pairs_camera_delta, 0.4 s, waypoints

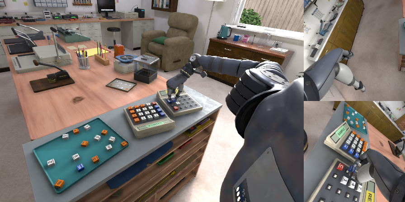R 116 -12 867, -6 83 55, -92 17 -36, 7, tips 15 32 124, 15 62 125, 7 45 63, -10 43 56, -22 42 51. L -271 202 102, -6 83 55, 98 15 -13, 96, tips 15 12 123, 21 -106 124, 4 -106 125, -13 -107 122, -28 -104 102. Base. Camera 534, 6 -83 -55

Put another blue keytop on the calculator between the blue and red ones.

R: position x=-2 y=+13 z=+8 rotation rx=+2.3 ry=+3.9 rz=-4.4 grip=-7 thumb thumb_x=+2 thumb_y=+13 thumb_z=-4 index index_x=+2 index_y=-14 index_z=-4 middle middle_x=+0 middle_y=-1 middle_z=+1 ring ring_x=+0 ring_y=-1 ring_z=+0 little little_x=+1 little_y=+0 little_z=+1 | L: position x=+0 y=+0 z=+0 | base forward=+0 left=+0 turn_left=+0.0
